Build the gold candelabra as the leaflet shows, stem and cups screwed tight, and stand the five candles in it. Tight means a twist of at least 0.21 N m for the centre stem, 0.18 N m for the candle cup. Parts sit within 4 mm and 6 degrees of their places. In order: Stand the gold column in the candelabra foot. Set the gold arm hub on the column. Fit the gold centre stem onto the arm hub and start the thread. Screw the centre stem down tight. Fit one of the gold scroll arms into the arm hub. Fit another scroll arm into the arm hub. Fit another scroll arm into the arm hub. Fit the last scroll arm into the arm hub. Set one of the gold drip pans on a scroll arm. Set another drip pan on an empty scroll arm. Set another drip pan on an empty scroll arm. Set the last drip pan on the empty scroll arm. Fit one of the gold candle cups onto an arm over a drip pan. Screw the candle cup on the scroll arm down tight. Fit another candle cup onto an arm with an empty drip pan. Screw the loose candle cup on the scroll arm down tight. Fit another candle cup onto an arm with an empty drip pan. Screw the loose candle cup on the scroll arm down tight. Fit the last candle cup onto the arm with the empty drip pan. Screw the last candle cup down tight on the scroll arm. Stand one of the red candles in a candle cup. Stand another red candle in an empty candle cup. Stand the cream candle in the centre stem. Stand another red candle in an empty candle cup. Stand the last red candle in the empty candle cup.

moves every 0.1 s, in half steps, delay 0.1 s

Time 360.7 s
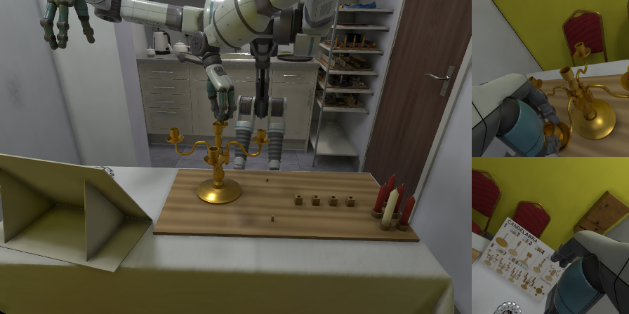C527 R379520475499600500485500401119t521486652i530630654m506630655e354497607 L483581488500600495438504578016t522461653i534424654m508424654e554473470

L502500500502566498500e542478502
L502500500503598496500e580492491
L504500503501616496500e613510484
L504500501500620498500e635506489
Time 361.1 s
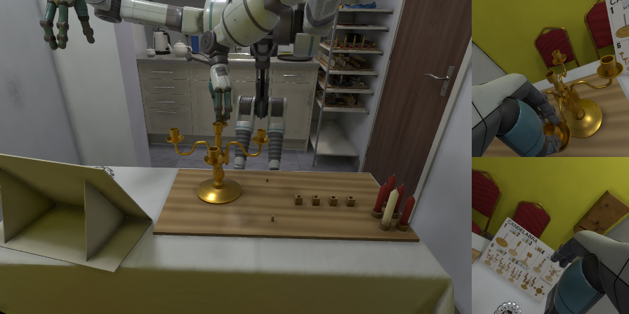C527 R379520475500600500485500401119t521486652i530630654m506630655e354498607 L483581488501600496484504599016t522461653i534425654m508424654e567472468

L504500501500620498500e641490502
L504500501500620498500t501473491e641484514
L504500501502616498500e634484522
L504500499502610498500e607474528
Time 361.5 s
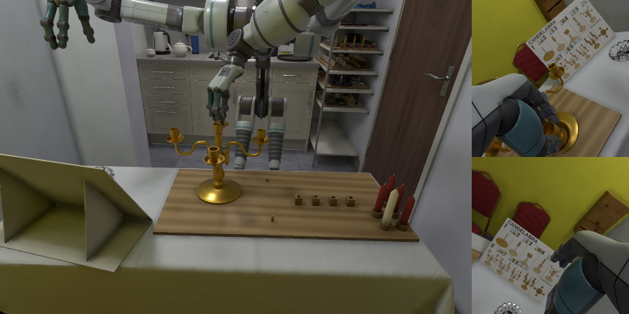C527 R379520475499600500485500401119t521486652i530630654m506630655e354498607 L483581489501600495562503579016t522461653i534425654m508424654e592469470

L502500498502596498500
L502500498502582500500e521442533
L500500500504572499500
L500500498504568499500e425384556
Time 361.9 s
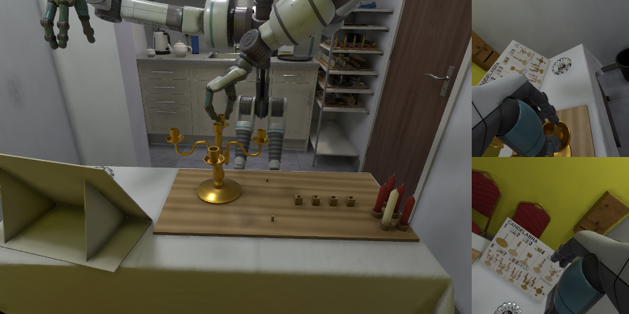C527 R379520474499600500485500401119t521486652i530630654m506630655e354498607 L484581488500600495596501526016t521461653i534424654m508424654e598457477

L498500498502564498500
L500498498502564498500e362388571
L500498498501564496500e374422559
L502500498501568494500e409464531
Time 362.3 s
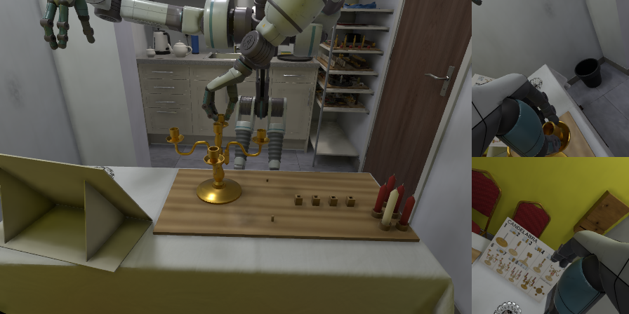C527 R379520475499600500485500401119t521486652i530630654m506630654e354497607 L483581488499600495597500475016t521461653i534425654m508424654e575436489

L502502500501576494500e436498507
L504500499501582494500e446514494
L502500500503592494500e459534476
L498500500501604494500e476560454
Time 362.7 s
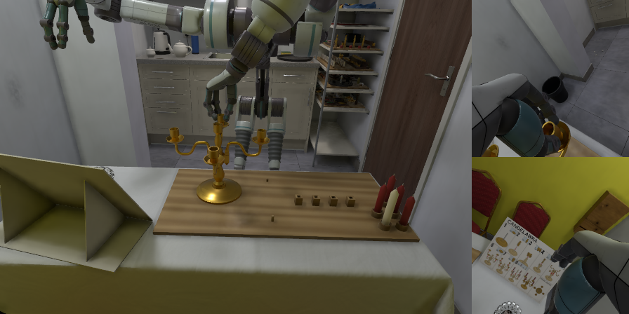C527 R379520474499600500485500401119t521486652i530630654m506630655e354497607 L484581488499600496574498433016t521461653i534425654m508424654e566439488

L498502500501614494500e489588436
L498500500501616494500e494606430
L498500500501618492500e490622430
L496500499499618494500e481632435
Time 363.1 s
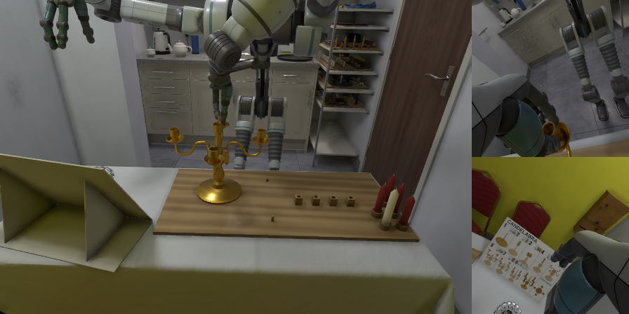C527 R379520474499600500485500401119t521486652i530630654m506630655e354497607 L484581488499600497495497400016t521461653i534425654m508424654e565458475

L494500499499618494500e472630445
L492500501499618494500
L494502501499618494500
L493500503499616494500
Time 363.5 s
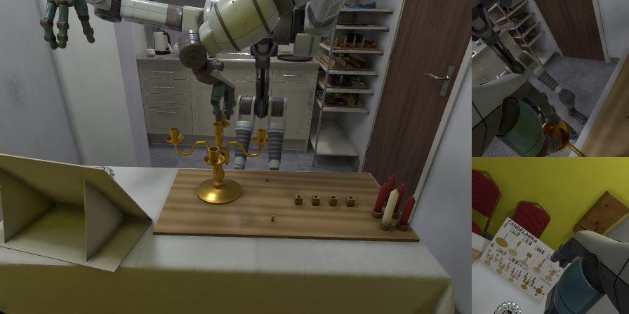C527 R379520474499600500485500401119t521486652i530630654m506630655e354497607 L484581488499600497430497428016t521461653i534424654m508424654e556474469

L493502503499586496500
L496502501498542498500
hold
hold
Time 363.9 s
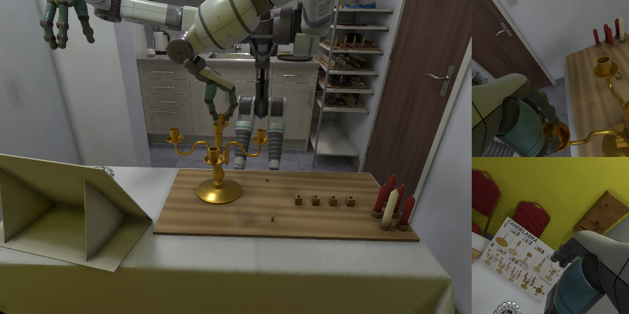C527 R379520475499600500485500401119t521486652i530630654m506630655e354497607 L483581488500600496405499470016t521461653i534424654m508424654e550474470

hold
hold
L498502502t501482495i499509498m500509497
L500502502500498500500t500496499i500502499m500502499
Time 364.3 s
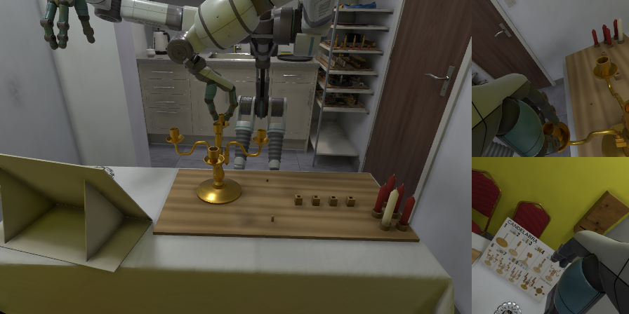C527 R379520475499600500485500401119t521486652i530630654m506630655e354497607 L483581488500600496405499469016t521461653i534424654m508424654e550474470

L500502502500494500500t500501500i499500500m500499500
L500502502500486500500i499499500
L500500500500462502500t500501500m500499500
L500500500499436504500i500499500
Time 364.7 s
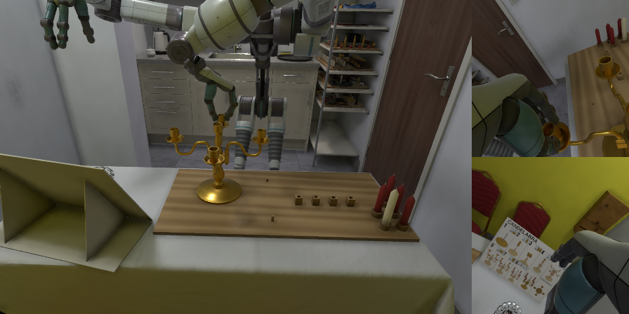C527 R379520475499600500485500401119t521486652i530630654m506630655e354497607 L483581488500600496407499463020t520463653i534423655m508422654e551474470

L502500500499410504500t500503500i500496500m500496500e557508486
L502502500501394504500t501504500i500494500m500494500
L502500498501386506500t501504499i500495499m501496500
L502500500501386506500t501502500i500498500e612524482
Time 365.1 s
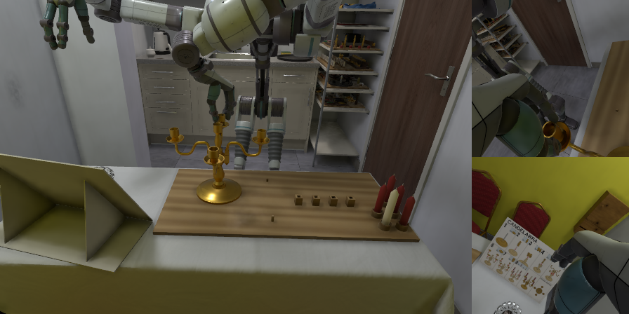C527 R379520475499600500485500401119t521486652i530630654m506630655e354498607 L483582488501600495456496410030t521467653i534417655m508417654e564476467

L502498500501386506500
L502500500501386508500t500499500
L502500500499386508500
L502498502501386508500
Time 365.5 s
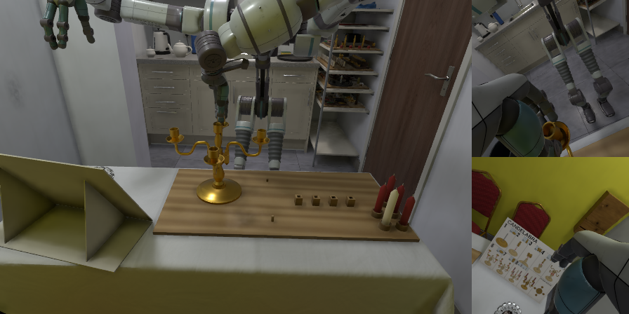C527 R379520474500600500485500401119t521486652i530630654m506630655e354498607 L483582488501600495524495403031t521468653i534417655m509417654e585475467

L500498502501386508500
L500498502499388508500
L499498504499392508500
L499496504499398508500
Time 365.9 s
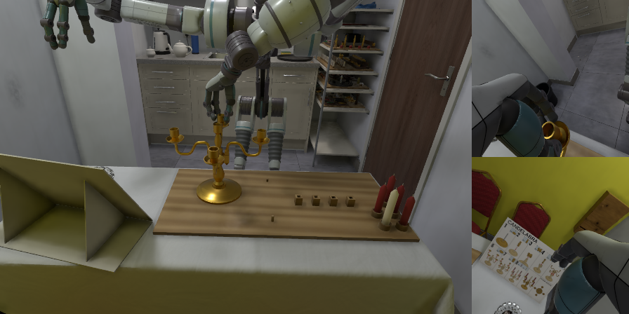C527 R379520474499600500485500401119t521486652i530630654m506630655e354497607 L483582488501600497590497456030t521467653i534417655m509417654e591455477

L500496502497410506500
L500498500497420506500
L500498500497428504500e387414581
L502500498497428504500e399438570
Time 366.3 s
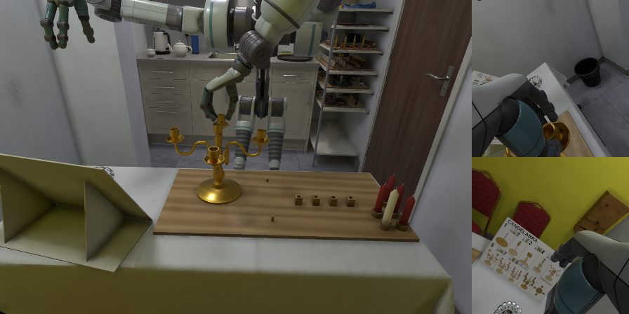C527 R379520475499600500485500401119t521486652i530630654m506630655e354497607 L483581489500600498600500507030t521467653i534417655m509417654e570432493

L502500498496424501500e397450570
L502500500496418501500e405466559
L500500502496416501500e421480541
L500500500498416502500e443498518
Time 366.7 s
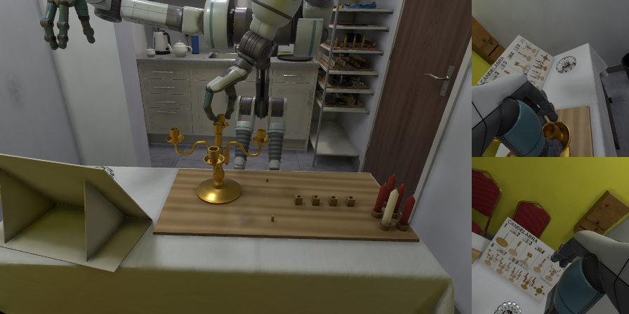C527 R379520475499600500485500401119t521486652i530630654m506630655e354497607 L483581488499600497577502563030t521467653i534417655m509417654e554425503

L500502500498416502500e460516494
L500502500498412502500e476536468
L500502500498408502500e493562438
L500502502498404502500e505590410
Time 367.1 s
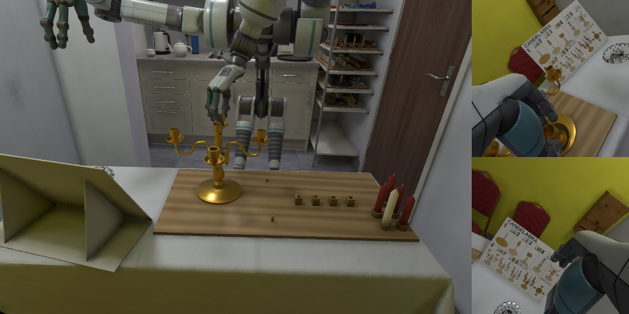C527 R379520475499600500485500401119t521486652i530630654m506630655e354497607 L483581488498600496527504596030t521467653i534417655m509417654e550432497

L500502502500400502500e509620394
L500504502500398500500e503636397
L500504502500400500500e489626420
L500504502500410500500e482604445
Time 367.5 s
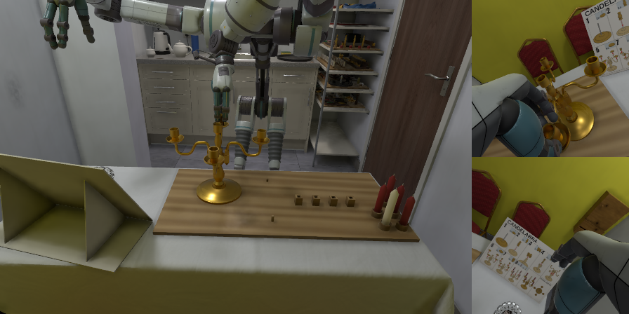C527 R379520474499600500485500401119t521486652i530630654m506630655e354498607 L483581488499600496459503591030t521467653i534417655m509417654e551456478

L498500502500444500500
L497500504500478498500
hold
L500500502
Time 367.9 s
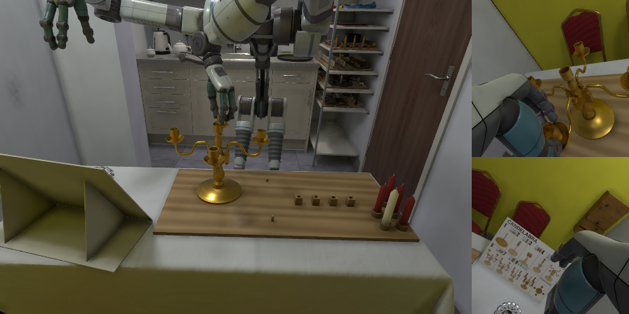C527 R379520475499600500485500401119t521486652i530630654m506630655e354497607 L483581488500600496437503578030t521467653i534417655m509417654e549463475

hold
hold
hold
L500502500
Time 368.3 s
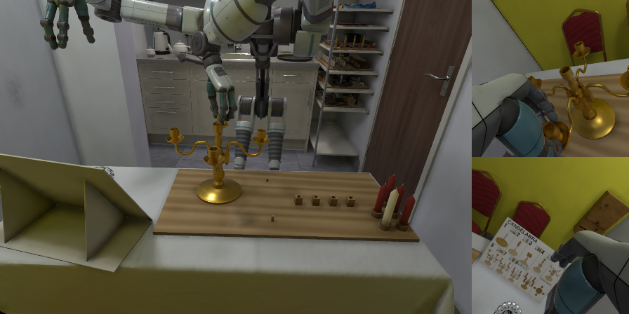C527 R379520475499600500485500401119t521486652i530630654m506630655e354497607 L483581488500600496438503578030t521467653i534417655m509417654e549463475

hold
hold
hold
L500500500500502500500t500499500i500503500m500502500
L500500500500504500500t500496500i500506500m500505500
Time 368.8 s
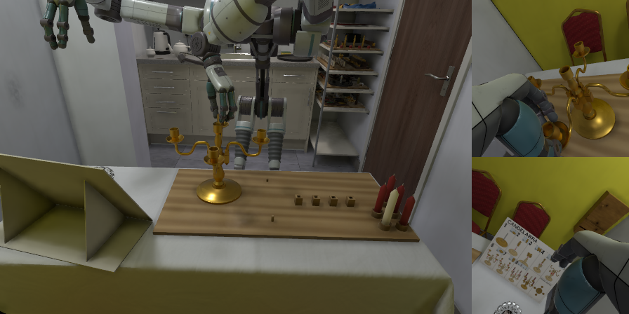C527 R379520475499600500485500401119t521486652i530630654m506630655e354497607 L483581488500600496438503578029t521467653i534418655m509417654e549463475

L500500500500510500500
L500500500500520500500t500496500i500506500m500505500e515504494
L500500500500542498500t500499500i500501500m501500500e542526478
L502500500500566498500t501492498i499505498m500504498e570548466
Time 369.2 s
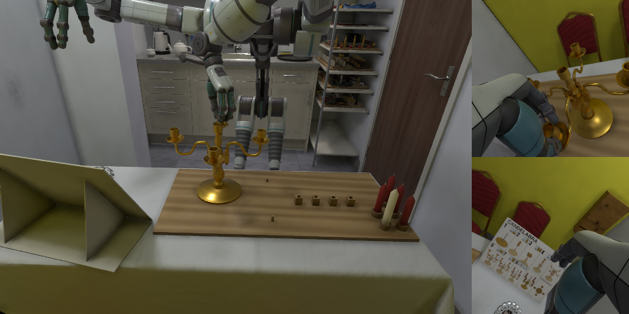C527 R379520475499600500485500401119t521486652i530630654m506630655e354497607 L483581488500600496446503584022t521464653i534423655m509421655e553465473

L502502500500590498500t502481494i498510496m499509496e600550462
L502500500500606498500t502474491i498514495m499513495e626552466
L502500502500612498500
L502500500500614498500t502475492e640506498
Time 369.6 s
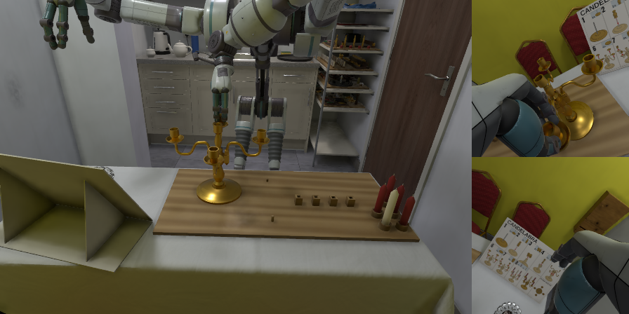C527 R379520475500600500485500401119t521486652i530630654m506630655e354498607 L483581488501600497516503599017t522461652i534425654m509423654e574474467

L502500500500614498500e635484514
L502498500500614498500e630482521
L502500500502608498500e605476525
L502500498502602498500e566452532
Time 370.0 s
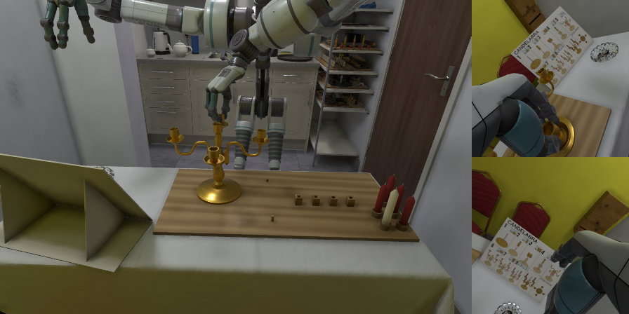C527 R379520475500600500485500401119t521486652i530630654m506630655e354498607 L483581488502600495575502566017t522461652i534425654m509423654e597469471

L502500498504590499500
L500498500504578501500e473404545
L498498500504568501500
L498498498502564498500
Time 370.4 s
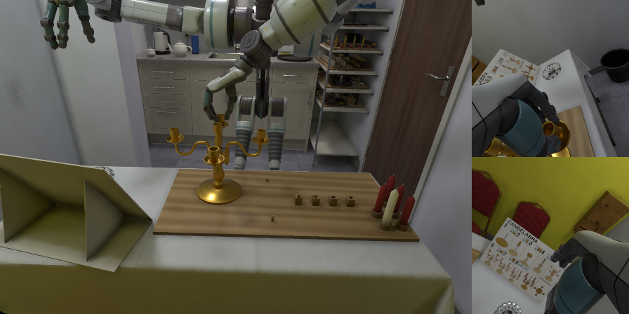C527 R379520475499600500485500401119t521486652i530630654m506630655e354497607 L483582489500600495599501512017t522461652i534425654m509423654e593452479

L498498498500560498500e353380578
L498498498500558498500e376422559
L502500500501558496500e421470527
L504498499501564494500e446494508
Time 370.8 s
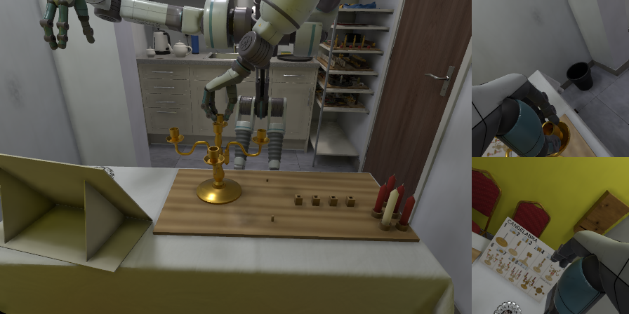C527 R378520475499600500485500401119t521486652i530630654m506630655e354497607 L483581488499600495596500471016t522461652i534425654m509423654e571435490

L504500501501582494500e451514493
L502500502501600494500e461538474
L498500502501608494500e481566451
L498502502501612492500e495590435
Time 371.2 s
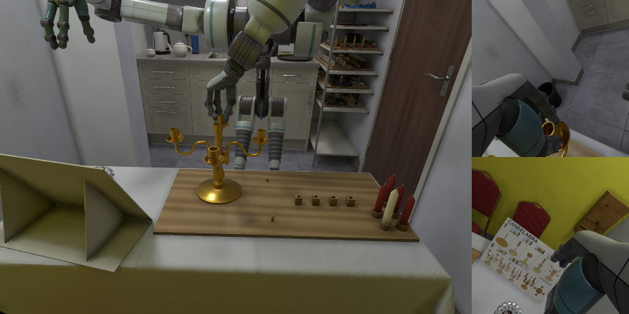C527 R379520475499600500485500401119t521486652i530630654m506630655e354497607 L483582488499600496562497422016t522461653i534425654m509423654e565442485

L498500500501612492500e500606429
L500500502501612492500e496622429
L498500502501612494500e491632434
L496500501499612494500e478634444
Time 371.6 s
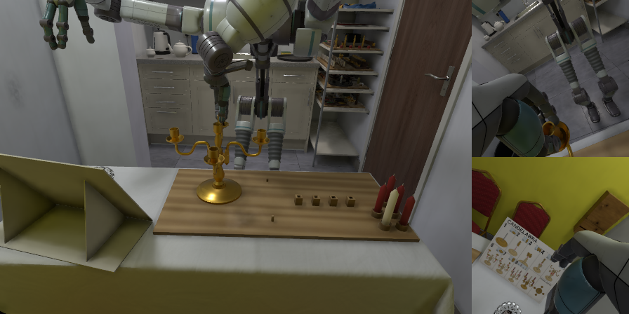C527 R379520474499600500485500401119t521486652i530630654m506630655e354497607 L484582488499600497489497401016t522461653i534425654m509423654e565465471

L494500501499612494500e454594469
L494498501499612494500
L494500501499614494500
L495500503499600496500e439484517
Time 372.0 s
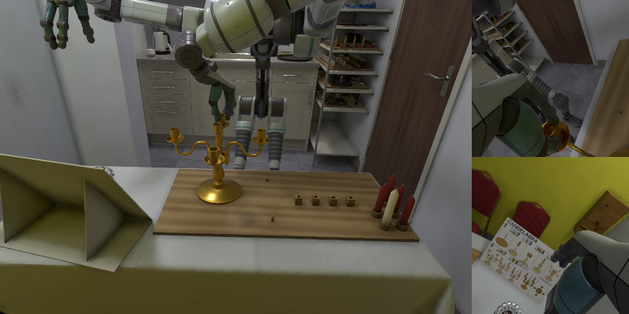C527 R379520474499600500485500401119t521486652i530630654m506630655e354497607 L484581488500600497422498437016t522461653i534425654m509423654e555477468

L495500503498560498500
L498500502498522500500
L500500500498504500500
Lt501475491m500512495
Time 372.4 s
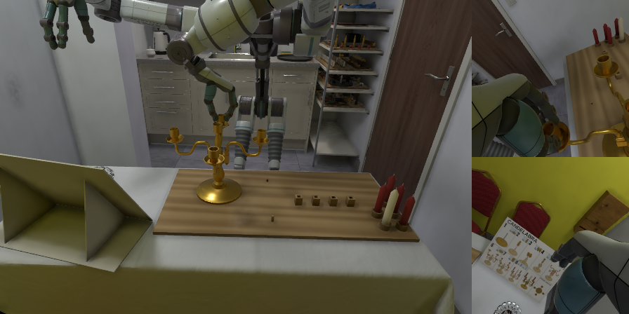C527 R379520475499600500485500401119t521486652i530630654m506630655e354497607 L483582488500600497405499469016t522461653i534425654m509423654e550475470

hold
hold
L500500502
hold
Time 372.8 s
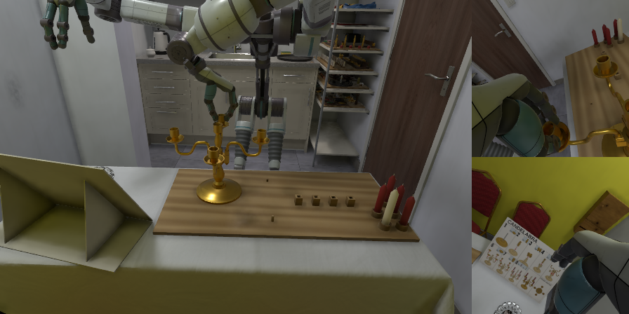C527 R379520475499600500485500401119t521486652i530630654m506630655e354497607 L483582488500600496405499470017t522461653i534425654m509423654e550475470

L500498502
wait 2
Lt501478492i498511496m499511495
L500498500500498500500t500490497i499505499m500505498
L500498500500494500500t500501500i500499500m501500500
L500500500500486500500m500499500
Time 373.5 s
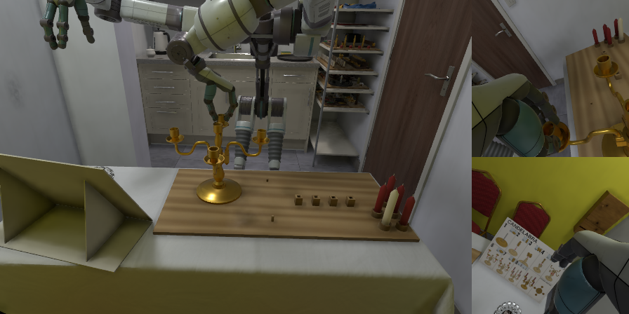C527 R379520475499600500485500401119t521486652i530630654m506630655e354497607 L483581488500600496405499468018t522462653i535424654m509422654e550475470

L500500500500462502500i500499500m500499500
L500500500499434504500t500500499i500499500
L502500498499410504500t500501500i500498500m500498500e557510486
L502500500501394504500t500503500i499496500m500496500
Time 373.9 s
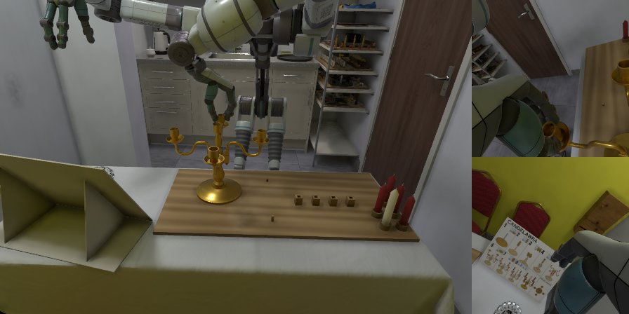C527 R379520475499600500485500401119t521486652i530630654m506630655e354498607 L483582488500600495425497434023t521465653i535422654m509421654e557477468

L502500500501388506500t501503500i499496499
L502500500501386506500i500498500e600494492
L504500501501386506500t500501500i500498500
L502500500501384506500
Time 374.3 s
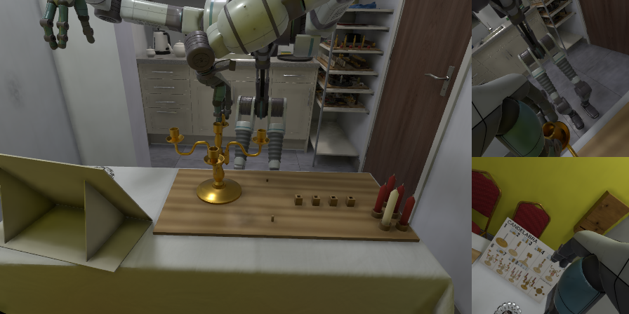C527 R379520474499600500485500401119t521486652i530630654m506630655e354497607 L483581488501600495494495400029t522467653i534418654m509417655e574475466

L502502500501386508500
L502500500499386508500e591446527
L502498500499386508500
L502498502499386508500
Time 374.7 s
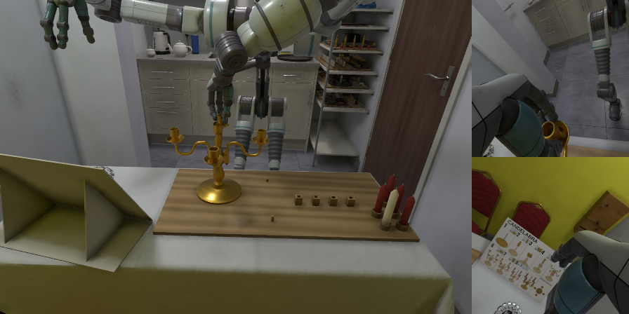C527 R379520474499600500485500401119t521486652i530630654m506630655e354498607 L483582488502600496574496433030t522467653i534417654m509417655e590465471

L499498504499386508500
L497496506499386508500
L497496504497390508500
L500498502497394506500
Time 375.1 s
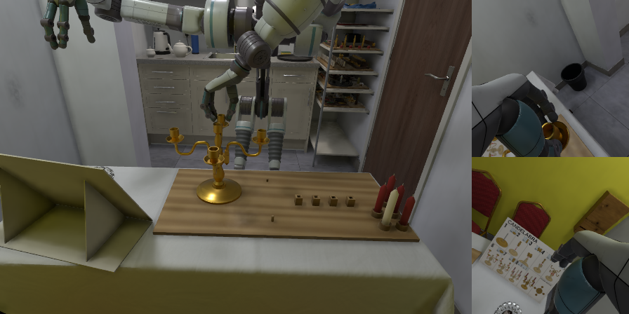C527 R379520475499600500485500401119t521486652i530630654m506630655e354497607 L483581489500600497600500503030t522467653i534417654m509417655e578438487

L502500498497402504500e363414593
L502500498495408503500e384448576
L503502496495414503500e409472554
L502502498495416503500e431490532
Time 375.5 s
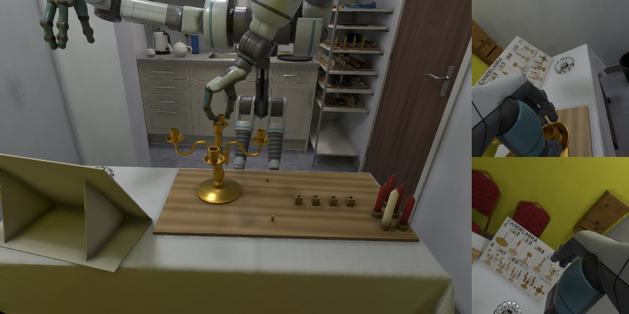C527 R379520475499600500485500401119t521486652i530630654m506630655e354497607 L483581488499600497578502562030t522467653i534417654m509417655e556426502

L502500498496416501500e452506507
L500500502498414502500e471526480
L500502502498408502500e485550449
L498504502500402502500e497582421
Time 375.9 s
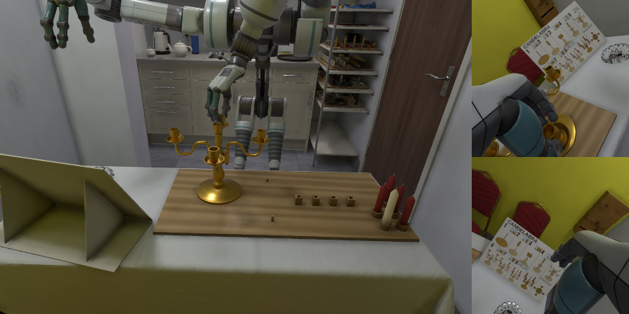C527 R379520475499600500485500401119t521486652i530630654m506630655e354497607 L483581488498600496528504596030t522467653i534417654m509417655e550430499

L500504500500400500500e504612402
L500504500500398500500e500626401
L500502502500400500500e492626414
L497504504500402500500e486626427
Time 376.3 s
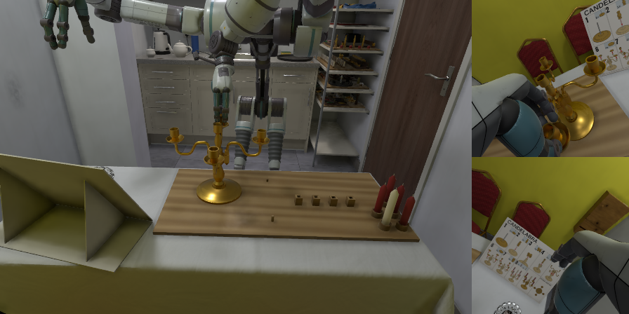C527 R379520474499600500485500401119t521486652i530630654m506630655e354498607 L483581488499600496460503591030t522467653i534417654m509417655e552453480

L497502504500424500500e487596452
L500504502500460498500
hold
hold
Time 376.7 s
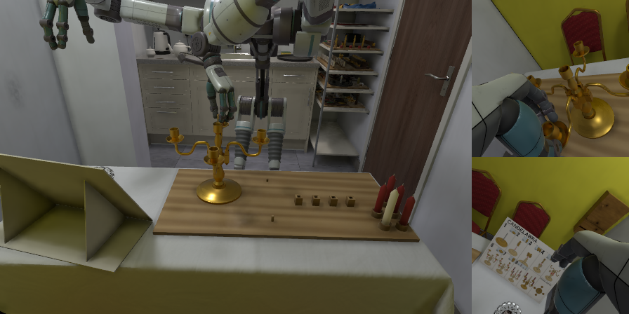C527 R379520474499600500485500401119t521486652i530630654m506630655e354497607 L483581488500600496437503578030t522467653i534417654m509417655e550465474

hold
L500500500500502500500m500502500
L500500500500504500500t500496501i500504501m500505500
L500500500500510500500m500505500
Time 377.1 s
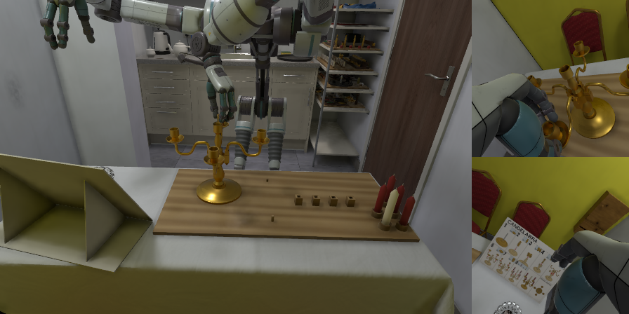C527 R379520475499600500485500401119t521486652i530630654m506630655e354497607 L483581489500600496439503579026t522466653i534419655m509420655e550465474

L500500500500520500500t500496500i499505500m500502500
L500500500500544498500t500495500i499506500m500500499e532510488
L500500502500568498500t500495500i500502500e562530475
L502500502500590498500t500491497i499505498m499506498e596546465
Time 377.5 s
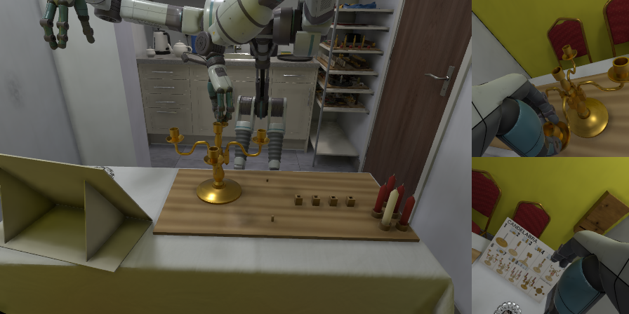C527 R379520475500600500485500401119t521486652i530630654m506630655e354498607 L483581489501600497470503595020t522462654i534422656m509420654e556467472

L502500500500604498500t501482494i498510496m499512496
L502500498500612498500t502474490i498515495m499516494e624496492
L502500500500614498500i498513496m500514495e629482505
L502498502500614498500e634484511
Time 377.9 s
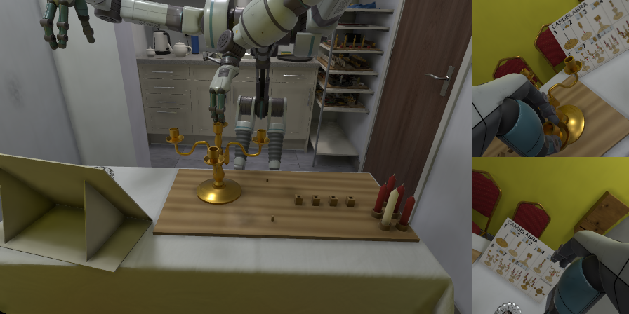C527 R379520475499600500485500401119t521486652i530630654m506630655e354498607 L483582488501600496544503590017t523461653i534424654m509422654e578468469

L504500501500614498500e627484518
L504500499502610498500e605474525
L504498499502604498500e568456532
L502500500504592501500e517432539
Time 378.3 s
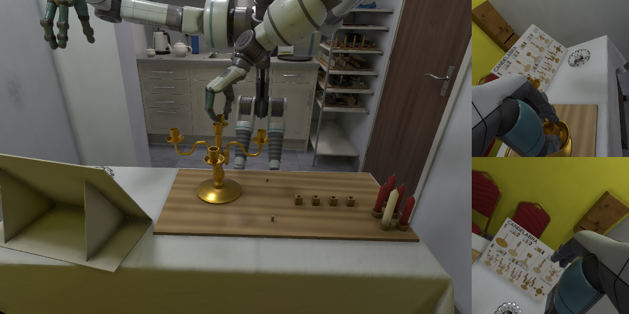C527 R379520474499600500485500401119t521486652i530630654m506630655e354498607 L484582489501600495593501537017t523460653i534424655m509422654e597462474

L498500500504582501500
L498498500504576499500
L498498498502572498500
L500498498501570496500e367408566
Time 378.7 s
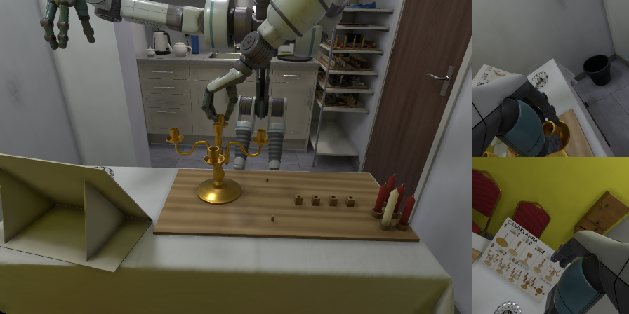C527 R379520474499600500485500401119t521486652i530630654m506630654e354497607 L483582488499600495600500491017t523460653i534424655m509422654e583442485

L500498500501570496500e393448543
L502500500503578494500e419484518
L502500500503590494500t500475491e438512495
L504500503501602492500e460538472
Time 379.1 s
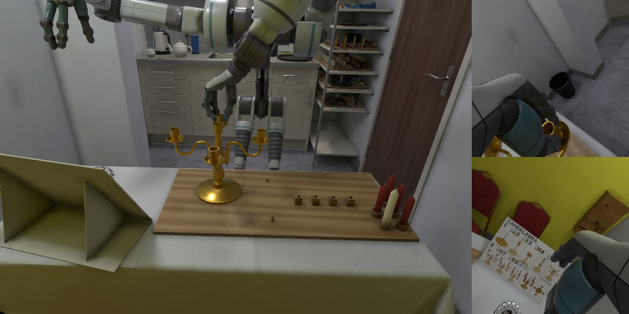C527 R379520475499600500485500401119t521486652i530630654m506630655e354497607 L483582488499600496581499441017t522461653i534424655m509422654e567437489

L500498502501610492500e481564451
L500502502501614492500e493592434
L500500500501614492500e500610429
L498500500501612494500e496622431
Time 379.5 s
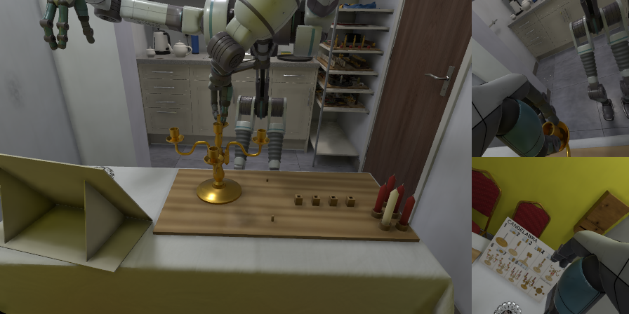C527 R379520474499600500485500401119t521486652i530630654m506630655e354497607 L483582488499600496506496400017t522461653i533425654m509423654e566453477

L498500502501612494500e489632436
L496500501499612494500e475628448
L496500501497612493500e451586473
L494498501497612493500
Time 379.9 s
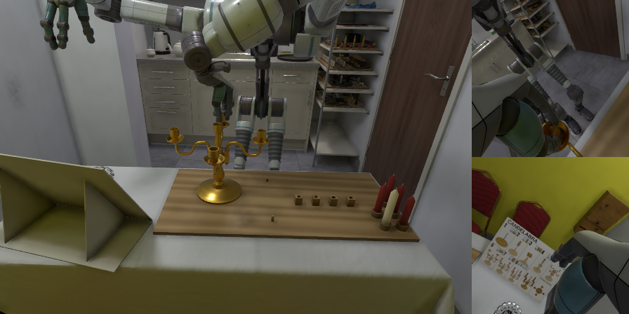C527 R379520474499600500485500401119t521486652i530630654m506630655e354497607 L484582488499600497435497424017t522461653i533425654m509423654e562477467

L493498503497614493500
L495500503499598494500
L497500504499558496500
L500500502
